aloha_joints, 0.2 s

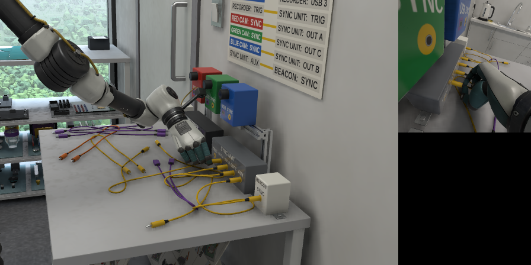R joints 3 40 48 -6 -80 152, 185 -728 21, 4 -46 -89, -89 -41 18, 0, tips 16 39 106, 19 53 108, 7 45 63, -10 43 56, -22 42 51. Torso joints 453. Base. Camera -954 -890 494, 94 16 -31, 18 -98 3
[0.046, 0.691, 0.831, -0.113, -1.401, 2.645, 0.00, 0.016, 0.039, 0.106, 0.019, 0.053, 0.108, 0.007, 0.045, 0.063, -0.010, 0.043, 0.056, -0.022, 0.042, 0.051, 0.453, 0.000, 0.000, 0.000]

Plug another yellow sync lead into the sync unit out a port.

[0.095, 0.688, 0.775, -0.137, -1.375, 2.628, 0.00, 0.021, 0.063, 0.088, 0.025, 0.030, 0.088, 0.007, 0.045, 0.063, -0.010, 0.044, 0.056, -0.021, 0.041, 0.052, 0.453, 0.000, 0.000, 0.000]
